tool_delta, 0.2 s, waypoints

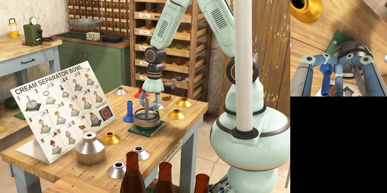R 28 591 1241, -5 99 -10, -50 -11 -86, 3, tips 0 -11 133, 7 5 133, -7 5 133. Base. Camera 1480, 0 39 92, 100 0 0

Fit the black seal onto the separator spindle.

R501496512500500500497t500504498i496497496m504496497 B500500500
